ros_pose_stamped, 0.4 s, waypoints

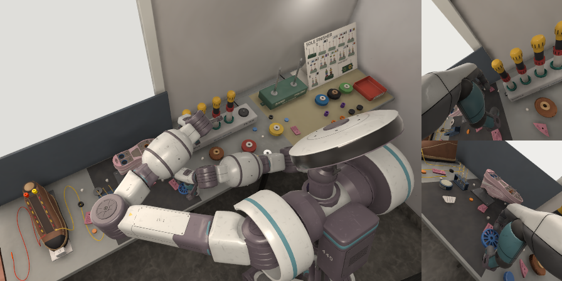R 516 233 98, 1 1 -100, 96 29 1, 30, tips 24 24 135, 25 93 137, 9 55 80. L 658 123 263, 0 -1 -100, -100 -10 0, 35, tips 24 -20 139, 23 -96 141, 9 -54 93. Base. Camera -110 476 1403, 50 -30 -81, -51 -86 1
right_pose: {position: {x: 0.5163, y: 0.2331, z: 0.0979}, orientation: {x: 0.596, y: 0.803, z: 0.006, w: 0.001}}
right_gripper: {position: 0.0302}
right_thumb: {thumb_x: 0.0244, thumb_y: 0.0236, thumb_z: 0.1353}
right_index: {index_x: 0.0246, index_y: 0.0930, index_z: 0.1374}
right_middle: {middle_x: 0.0085, middle_y: 0.0554, middle_z: 0.0797}
left_pose: {position: {x: 0.6583, y: 0.1232, z: 0.2631}, orientation: {x: 0.741, y: -0.672, z: 0.003, w: 0.001}}
left_gripper: {position: 0.0348}
left_thumb: {thumb_x: 0.0236, thumb_y: -0.0201, thumb_z: 0.1393}
left_index: {index_x: 0.0232, index_y: -0.0961, index_z: 0.1413}
left_middle: {middle_x: 0.0089, middle_y: -0.0544, middle_z: 0.0926}
base: {forward: 0.0000, left: 0.0000, turn_left: 0.000}

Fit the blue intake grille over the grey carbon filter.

right_pose: {position: {x: 0.5151, y: 0.0821, z: 0.1220}, orientation: {x: 0.626, y: 0.780, z: -0.001, w: 0.000}}
right_gripper: {position: 0.0154}
right_thumb: {thumb_x: 0.0254, thumb_y: 0.0355, thumb_z: 0.1323}
right_index: {index_x: 0.0260, index_y: 0.0820, index_z: 0.1343}
right_middle: {middle_x: 0.0085, middle_y: 0.0553, middle_z: 0.0802}
left_pose: {position: {x: 0.6579, y: 0.1223, z: 0.2624}, orientation: {x: 0.741, y: -0.672, z: 0.002, w: 0.001}}
left_gripper: {position: 0.0350}
left_thumb: {thumb_x: 0.0235, thumb_y: -0.0200, thumb_z: 0.1393}
left_index: {index_x: 0.0227, index_y: -0.0965, index_z: 0.1412}
left_middle: {middle_x: 0.0089, middle_y: -0.0548, middle_z: 0.0922}
base: {forward: -0.0001, left: 0.0000, turn_left: 0.000}
